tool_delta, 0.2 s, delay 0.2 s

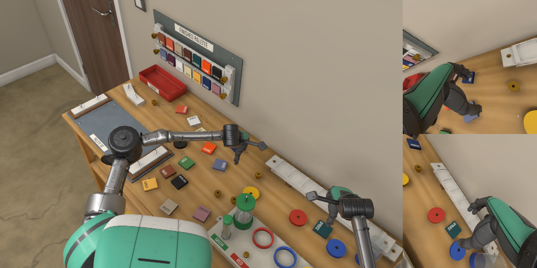R 388 901 513, -1 100 0, 33 0 94, 71, tips 15 4 124, 24 90 125, 7 90 125, -10 40 66, -21 39 60. L 140 962 794, -1 100 -1, -38 -1 -93, 72, tips 15 -4 124, 23 -90 125, 7 -90 125, -10 -40 66, -22 -39 59. Base. Camera 1042, -1 73 68, 100 1 0

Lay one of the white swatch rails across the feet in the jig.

R405522501500499533501t500501500i500500500m500500500r500500500l500500500 L600482499501500530501t500500500i500500500m500500500r500501500l500500500 B500500500
